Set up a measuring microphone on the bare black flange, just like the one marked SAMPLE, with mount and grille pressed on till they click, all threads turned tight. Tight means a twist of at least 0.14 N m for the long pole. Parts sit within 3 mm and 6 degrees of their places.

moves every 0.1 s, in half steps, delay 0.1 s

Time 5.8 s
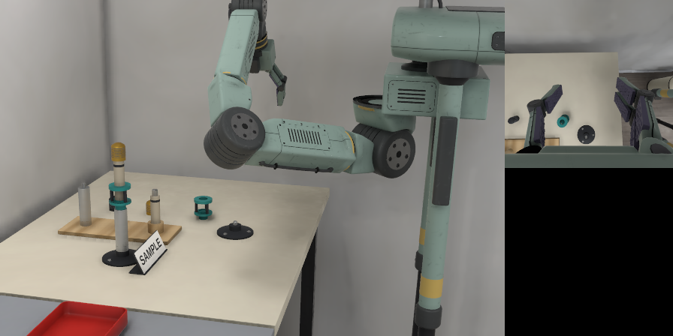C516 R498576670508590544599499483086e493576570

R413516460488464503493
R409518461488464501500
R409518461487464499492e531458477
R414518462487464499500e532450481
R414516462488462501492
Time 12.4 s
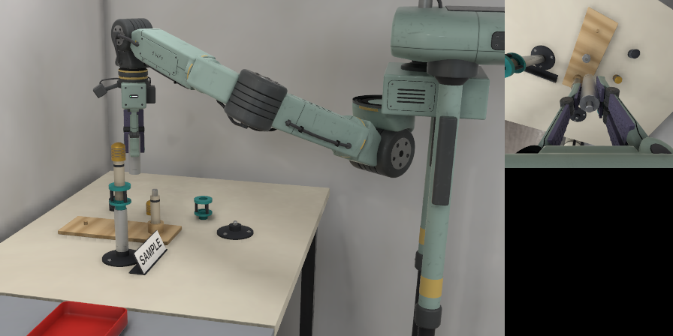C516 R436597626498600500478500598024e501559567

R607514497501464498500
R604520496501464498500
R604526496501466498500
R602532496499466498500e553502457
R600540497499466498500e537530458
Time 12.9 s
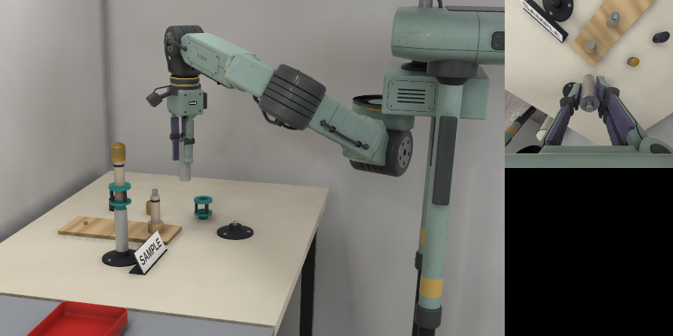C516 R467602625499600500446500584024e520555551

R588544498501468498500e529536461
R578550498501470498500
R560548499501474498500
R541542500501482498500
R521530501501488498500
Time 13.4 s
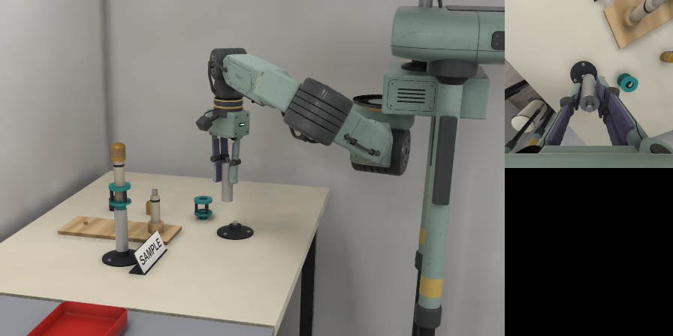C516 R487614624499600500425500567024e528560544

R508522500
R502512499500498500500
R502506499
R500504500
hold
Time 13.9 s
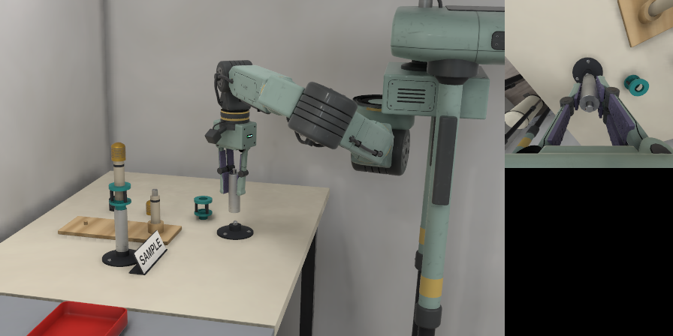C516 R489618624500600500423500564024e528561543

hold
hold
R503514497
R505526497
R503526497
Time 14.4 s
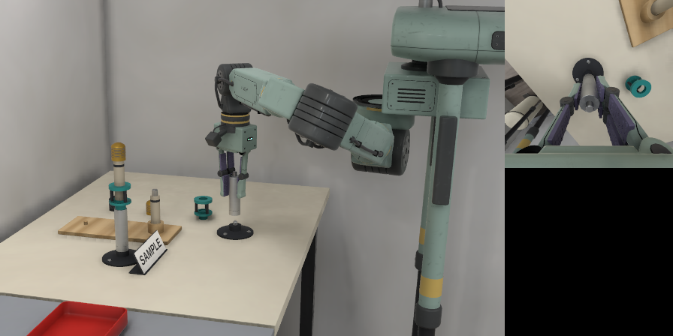C516 R489621624500600500423500564024e528561543

R500516500
R500512500
R500510500
R500508500
hold
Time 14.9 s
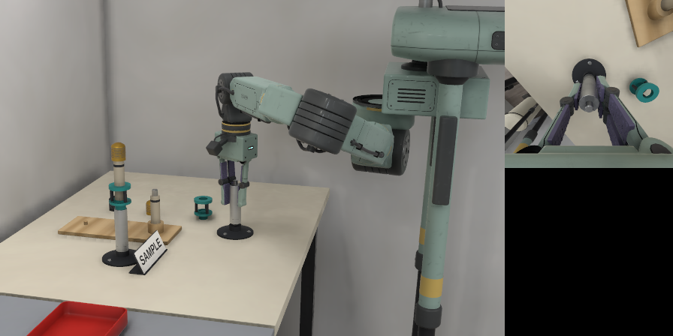C516 R489624624500600500423500564024e528563542

hold
R500504500500542500500
R500504500500586500500
R500504500500606500500e478558493
R501504502500604500500
R499504502502604499500
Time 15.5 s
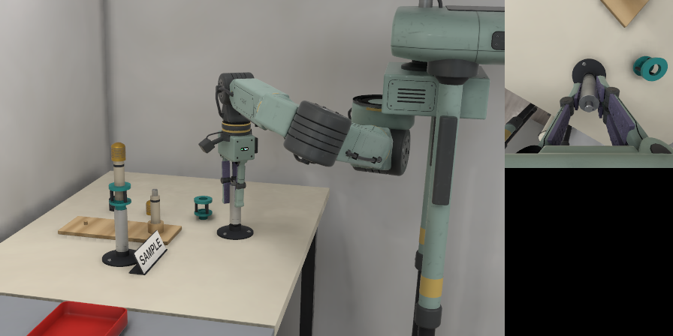C516 R489625624500600500471500596024e524573541

R501504502502606499500
R501504502500604500500e494516500
R501504502500604500500e498510499
R501504502500608500500e500502500
R501504502499604498500e498500501
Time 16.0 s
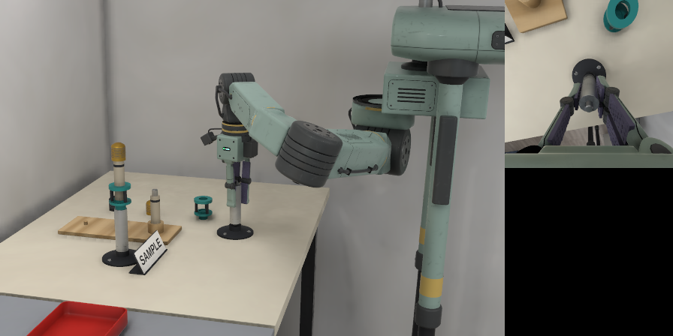C516 R489625624499600500562500578024e522578541

R501504502499606498500e498504499
R501504502500608500500e500500500
R501504502500604500500e498510499
R501504502500604500500e502496499
R501504502500606500500e500500500
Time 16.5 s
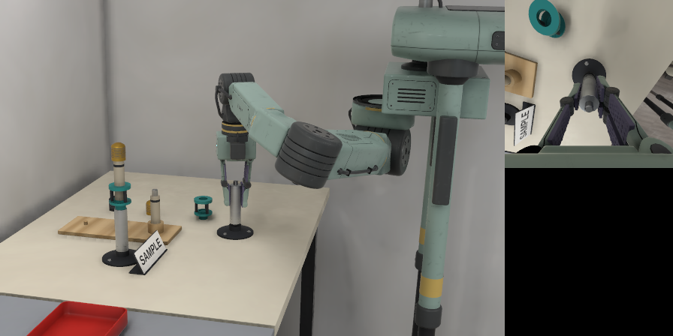C516 R489625624500600500600500503024e522578541

R501504502500608500500e500500500
R501504502500606500500e500502500
R501504502500604500500e498506501
R500504500500606500500e501498502
R500504500500604500500
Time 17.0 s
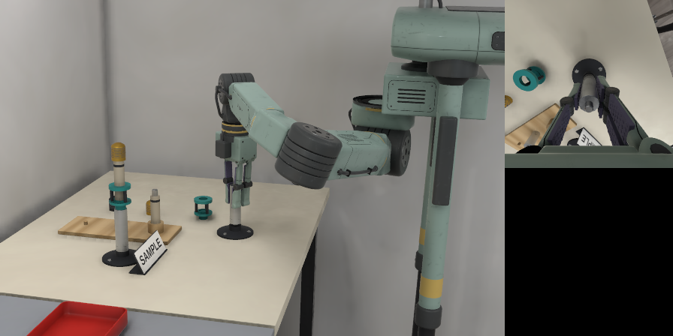C516 R489625624500600500560500420024e522578541

R500504500500604500500e501496502
R500504500500606500500e502498499
R500504500500606500500e502498499
R500504500500606500500e500502500
R500504500500604500500
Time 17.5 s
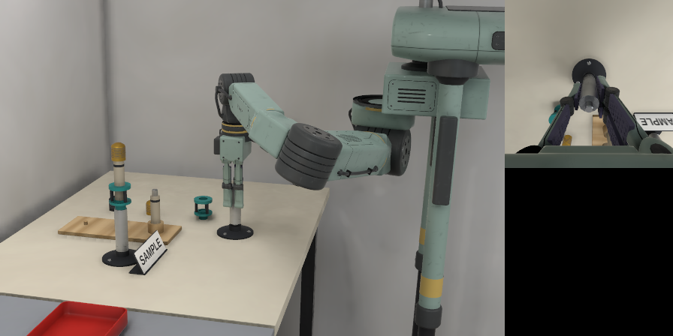C516 R489625624500600500459500409024e522578541

R500504500498598501500
R500504500500564500500
hold
hold
hold
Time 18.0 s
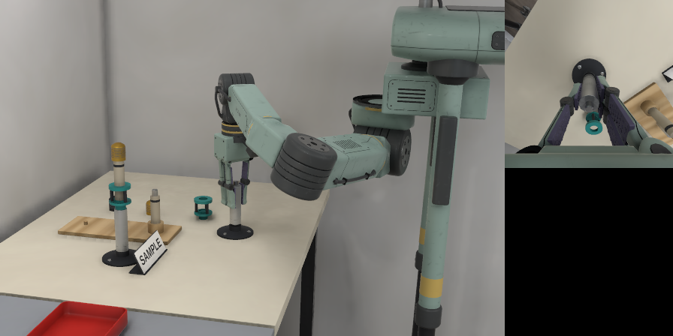C516 R489625624500600500417500444024e520583541

R500504500500498500510
R500504500500490500509
R500504500500452500500e508476500
R500502500500412500500
R500500500500394500500
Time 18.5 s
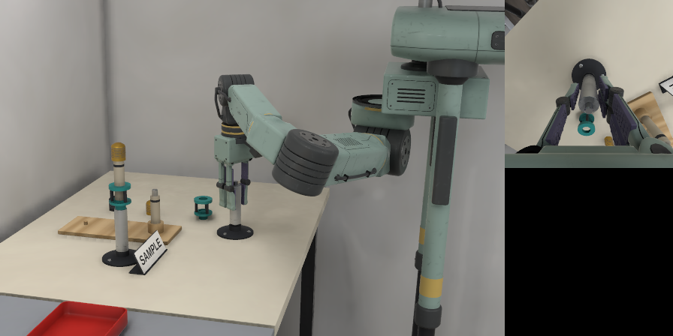C516 R489625624500600500433500426033e521581541

R500500500500392500500
R500498500500390500500e519448503
R500498500500388500500
R500500500500390500500
R500500500500390500500
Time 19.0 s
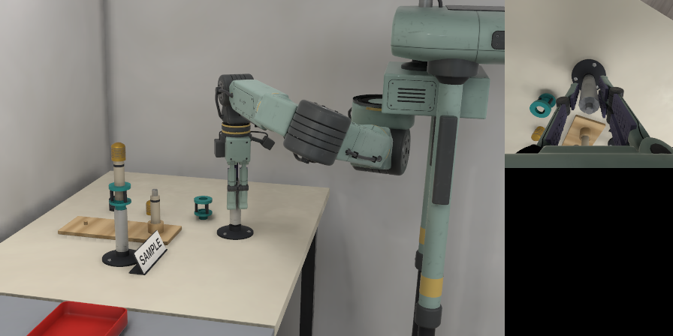C516 R489625624500600499536499407033e527565542

R500500500500386500500e509482502
R500500500501388502500e499510498
R498500501502390501500e501508498
R500500500500392500500e501500498
R500500500500388500500e502492501
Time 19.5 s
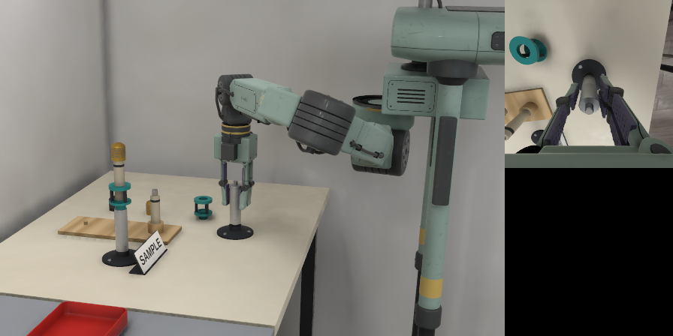C516 R489625624500600500599500484033e528563542

R500500500500390500500e500500500
R500500500500388500500e502498499
R500500500500388500500e497510497
R500500500500388500500e502498499
R500500500500390500500e499502498
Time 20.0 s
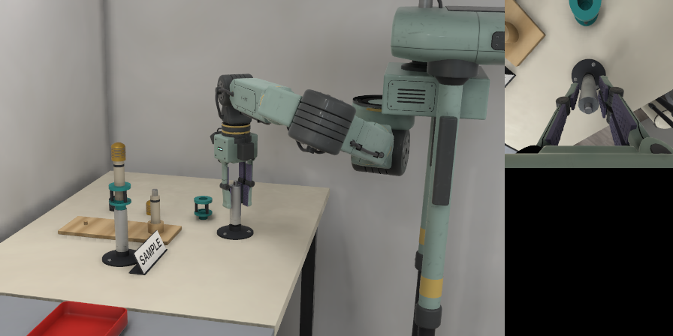C516 R489625624500600500572500569033e528563542

R500500500500390500500e504492501
R500500500500388500500e500500500
R500500500500388500500e500500500
R500500500500390500500e498506499
R500502500500388500500e502496499
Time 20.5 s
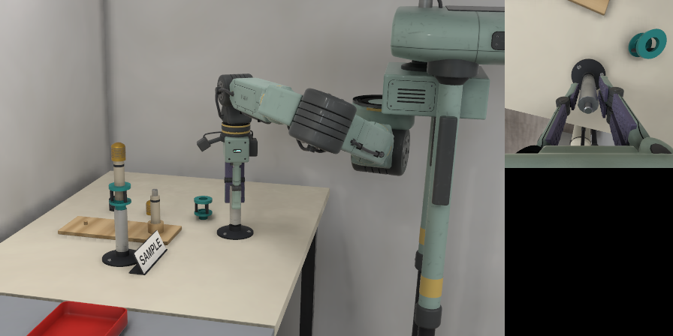C516 R489625624500600500469500595033e528563542

R500500500500388500500e500500500
R500500500500390500500e498506499
R500500500500388500500e500502500
R500500500500392500500
R500500500500398500483e515460511
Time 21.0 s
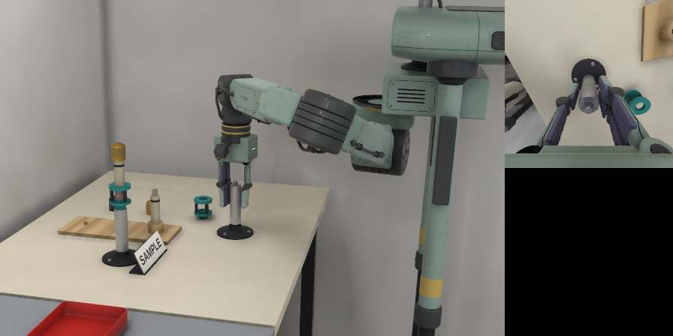C516 R489626624500600500403500523033e529561543

R500500500500436500500
R500500500
R500500500500502500500
R500500500500514500500
R500500500500550500500
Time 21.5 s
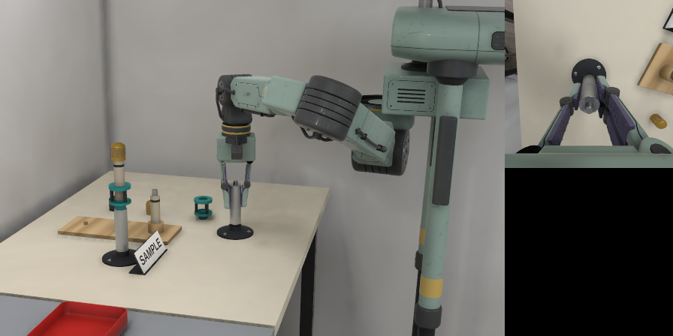C516 R489625624500600500400500497025e530558543

R500500500500588500500
R500500500500606500500
R500500500500610500500e479554491
R498500501500610500500
R498500501500608500500
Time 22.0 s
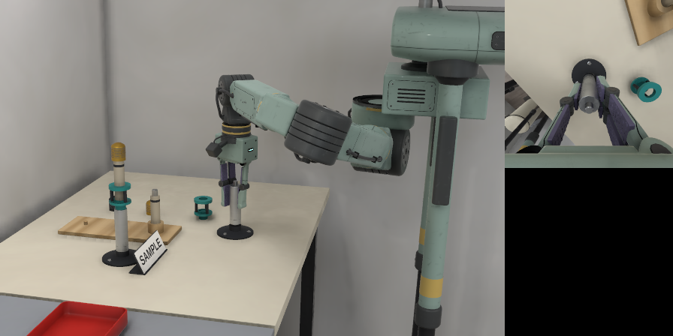C516 R489626624500600500439500579024e525570541

R498500501500610500500e481552497
R498500501500610500500
R498500501500612500500e494518500
R498500501500612500500e498504501
R499500502500608500500e502488501
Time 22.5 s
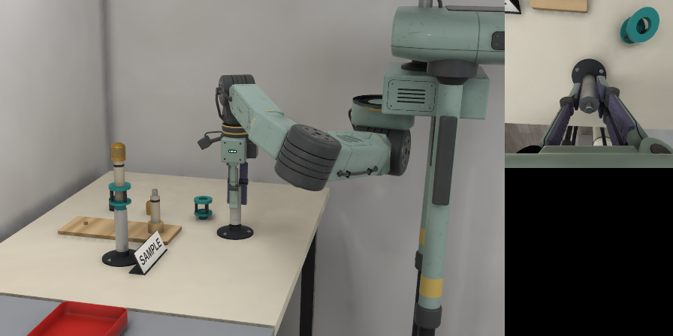C516 R489626624500600500535500594024e522579541

R499500502500610500500
R499500502500612500500e498502501
R501500502500610500500e501494502
R501500502500610500500e504490499
R501500502500610500500e501494502
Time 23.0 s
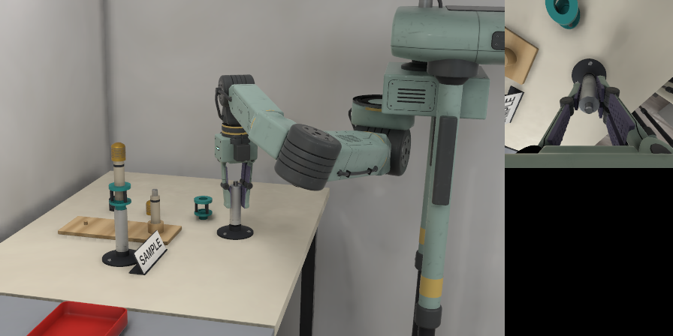C516 R489626624500600500596500529024e522578541

R501500502500612500500e498504501
R501500502500612500500e500498500
R501500502500610500500
R501500502500612500500e501494502
R501500502499610498500e500496500
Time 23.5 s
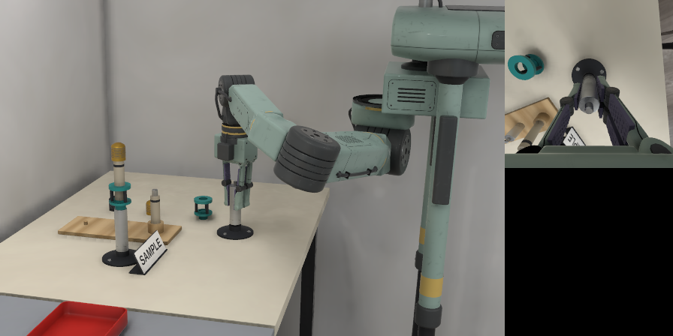C516 R489626624500600500567500425024e522579541

R501500502499608498500e502490499
R501500502500610500500e500500500
R502500501500610500500e501500498
R500500500500612500500e500500500
R500500500500610500500
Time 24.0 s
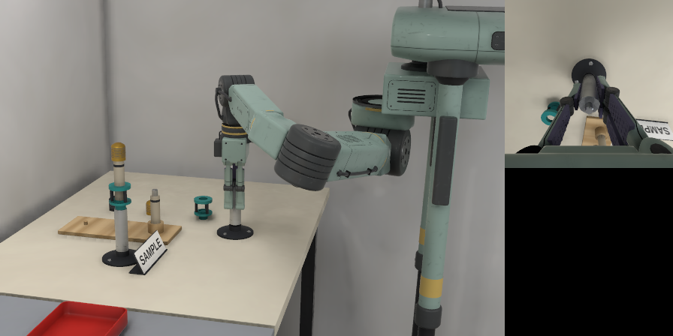C516 R489626624500600500471500404024e522578541

R500500500500608500500
R500500500500604500500
R500500500500566500500
R500500500500524500500
hold
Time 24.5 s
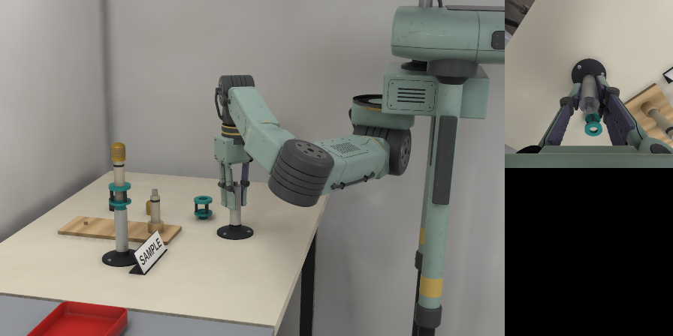C516 R489626624500600500417500444024e519586541

hold
R500500500500498500510
R500500500500490500509
R500500500500452500500
R500500500500412500500e515458496
R500500500500392500500
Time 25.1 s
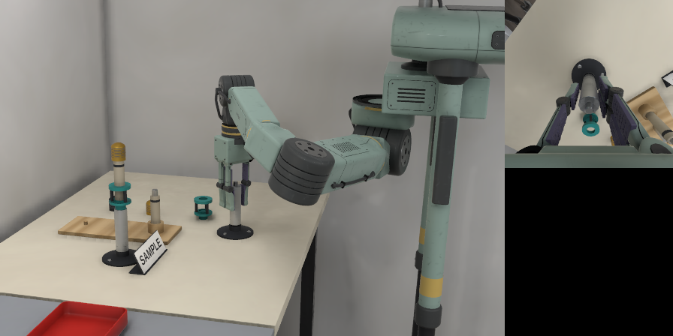C516 R489626624500600500432500426033e521582541

R500498500500388500500
R500500500502388499500
R500500500502388499500
R500500500500390500500
R500498500500388500500
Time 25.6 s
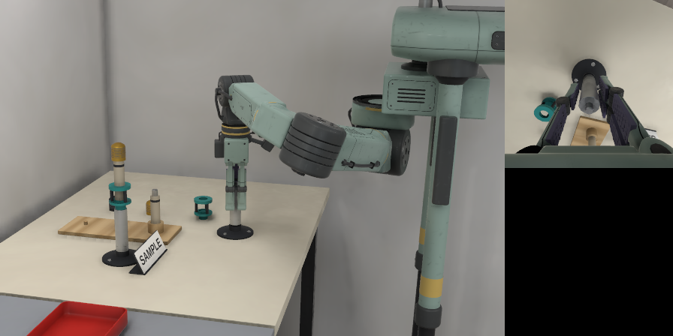C516 R489626624500600500528500404033e525569541

R500498500500390500500e521446509
R500500500500390500500e511474503
R500500500500390500500e504496499
R500500500500388500500e499508496
R500500500500390500500e502498499
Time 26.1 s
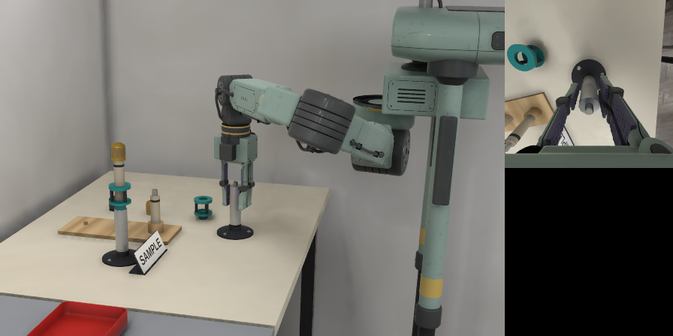C516 R489626624500600500593500464033e528563542

R500500500500388500500e501502498
R500500500500388500500e504496499
R500500500500390500500e500500500
R500500500500388500500e498508499
R500500500500390500500e499504498
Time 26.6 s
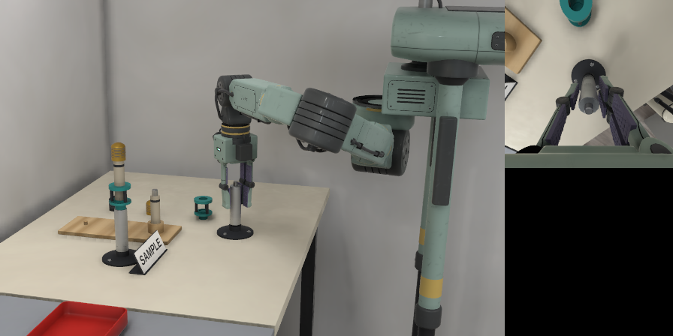C516 R489626624500600500579500561033e528563542

R500500500500390500500e500500500
R500500500500388500500e502494501
R500500500500388500500e501498502
R500500500500388500500e501496502
R500500500500392500500e496510499
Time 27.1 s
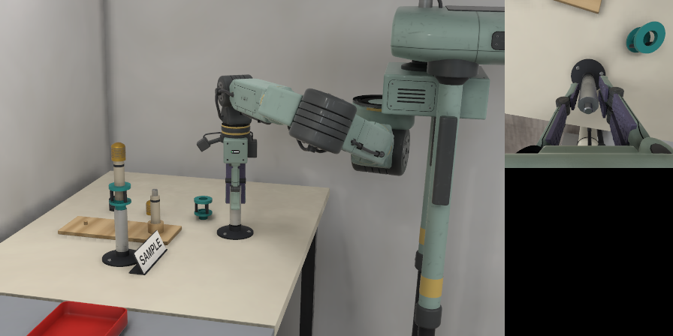C516 R489626624500600500488500599033e528563542

R500500500500388500500e501498502
R500500500500388500500e498504501
R500500500500390500500e503490503
R500500500500392500500
R499500498500396500482
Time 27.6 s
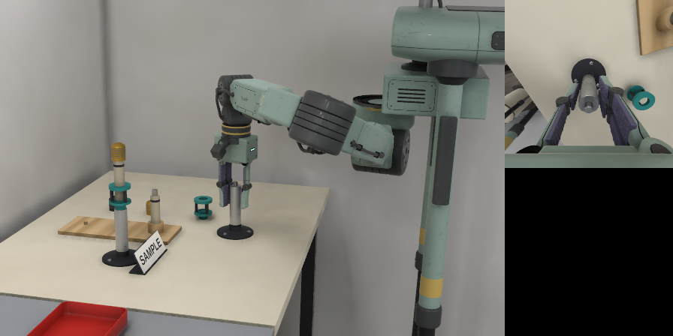C516 R489626624500600500405500532033e529560543

R500500500500436500500
hold
R500500500500502500500
R500500500500514500500e495516495
R500500500500550500500
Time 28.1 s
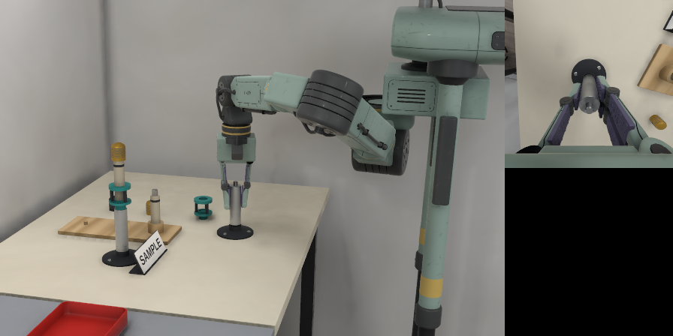C516 R489626624500600500400500497024e530557544

R500500500500588500500
R500500500500608500500
R500500500500610500500
R498500501499610498500e477554491
R498500501499612498500
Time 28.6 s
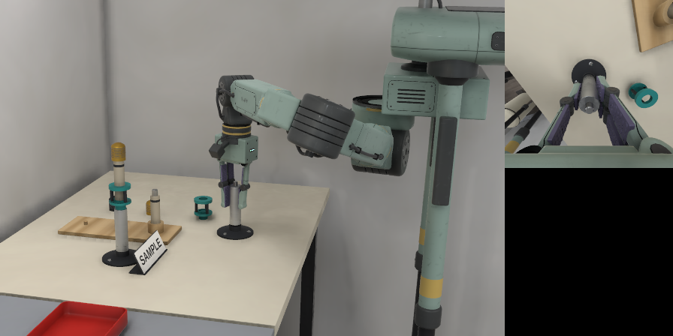C516 R489626624499600500431500572024e526569541

R500500500500610500500
R501500502500608500500
R501500502500610500500e490524501
R501500502502610499500e496512501
R501500502500608500500e496508501
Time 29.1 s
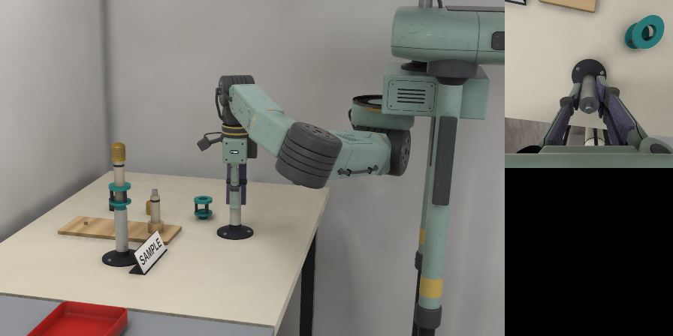C516 R489626624500600500517500599024e522578541

R501500502500612500500e500500500
R501500502499612498500
R501500502499610498500e498498501
R501500502502612499500e502498499
R501500502502610499500e506490498
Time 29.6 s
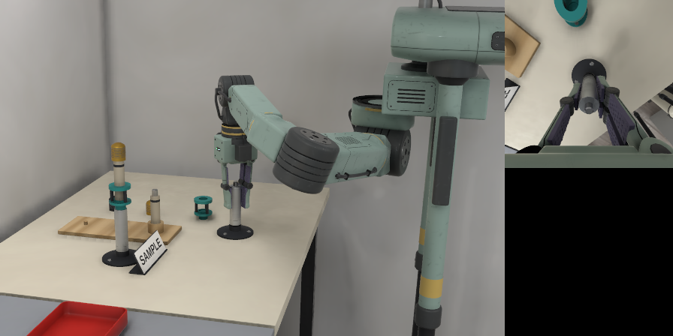C516 R489626624500600499596500529024e522579541

R501500502500610500500e500500500
R501500502500608500500e500498500
R501500502500610500500e500498500
R501500502500612500500e498508499
R500500500500610500500e501498502
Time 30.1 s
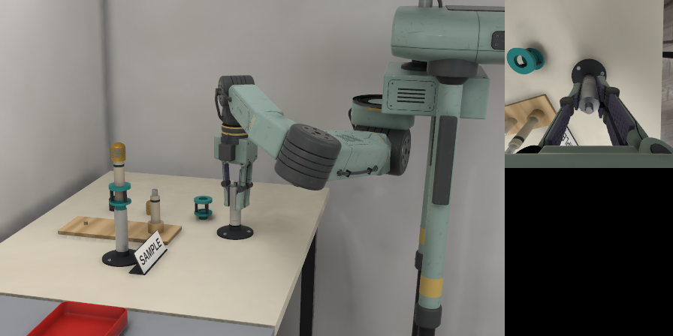C516 R489626624500600500574500433024e522579541

R500500500500610500500
R500500500500612500500e501496502
R500500500499612498500e500496500
R500500500500608500500e504486501
R500500500500610500500e500500500
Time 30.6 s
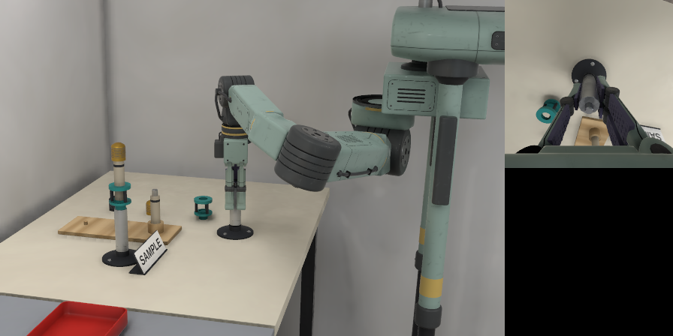C516 R489626624500600500482500402024e522579541

R500500500500610500500
R500500500500604500500
R500500500500564500500
hold
R500500500500504500500
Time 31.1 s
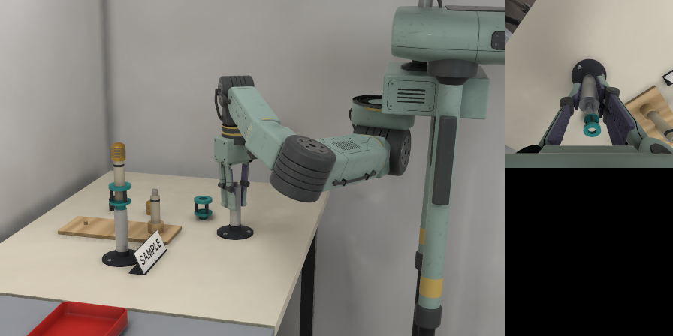C516 R489626624500600500418500443024e520584541

hold
R500500500500500500510
R500500500500498500509
R500500500500488500500
R500500500500452500500
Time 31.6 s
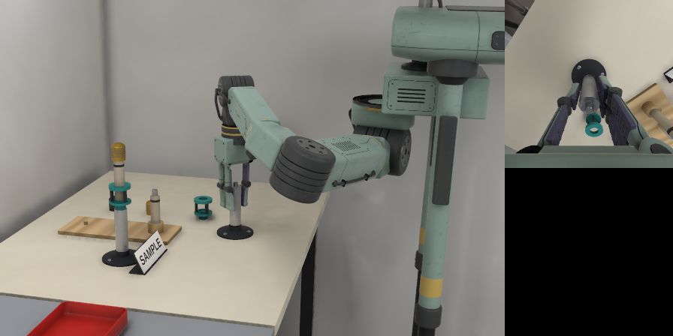C516 R489626624500600500419500442033e520584541

R500500500500412500500e514460498
R500500500500394500500
R500500500500390500500
R500500500500388500500
R500500500500388500500
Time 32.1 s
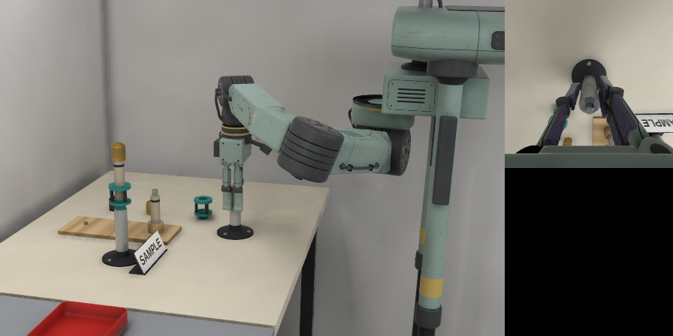C516 R489626624500600500497500400033e524573541

R500498500500388500500e520448505
R500498500500390500500
R500500500500390500500e515468502
R500500500501388502500e508488500
R500500500501390502500e499510496
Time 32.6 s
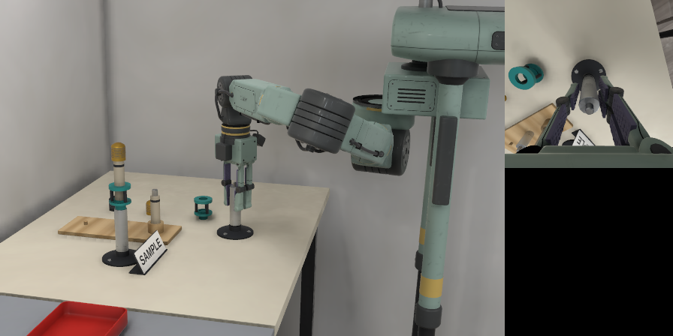C516 R489626624500600500578499438033e527563542

R500500500500390500500e501500498
R500500500502388499500e499508498
R500500500500390500500e504496499
R500500500500390500500e500502500
R500500500500390500500e502492501
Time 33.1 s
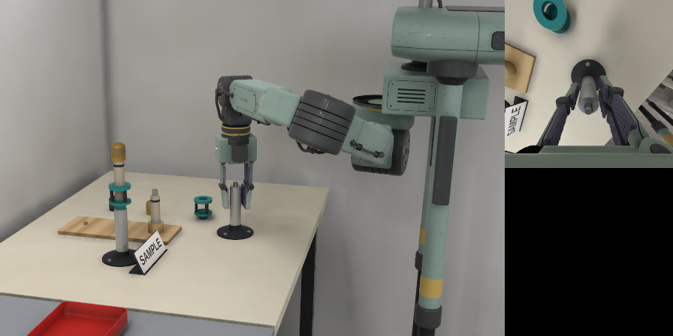C516 R489626624500600500590500545033e528563542

R500500500500392500500e500500500
R500500500500390500500e500502500
R500500500500390500500e498508499
R500500500500388500500e501496502
R500500500500390500500e500500500
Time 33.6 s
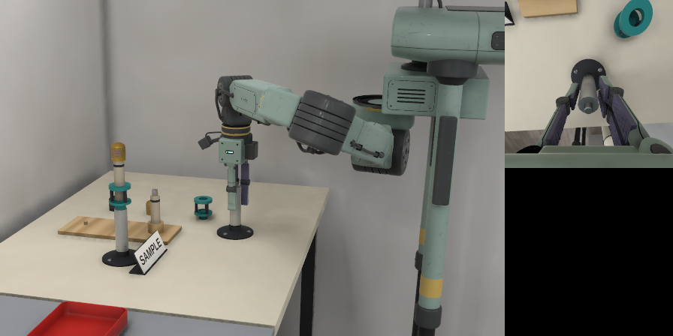C516 R489626624500600500519500598033e528564542

R500500500500390500500e502496501
R500500500500388500500e500500500
R500500500500388500500e496508499
R500500500500388500500e498502501
R500500500500392500500
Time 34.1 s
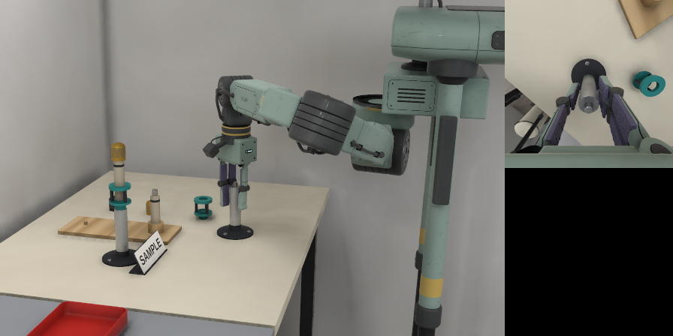C516 R489626624500600500420500559033e528564542

R500500500500390500500e508478506
R500500500500398500482e502494501
R500500500500434500500
hold
R500500500500502500500
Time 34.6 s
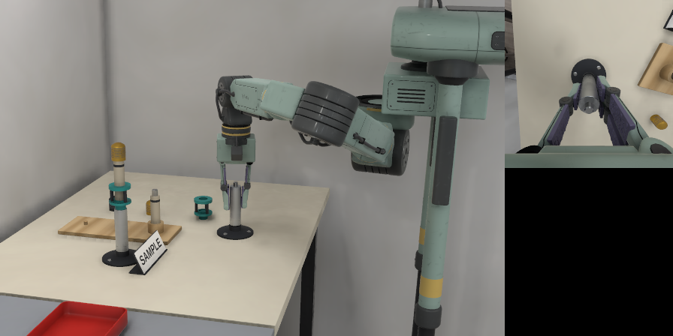C516 R489626624500600500400499494025e529560543

R500500500500516500500
R500500500500550500500
R500500500500588500500e481550490
R500500500500606500500
R498500501499610498500
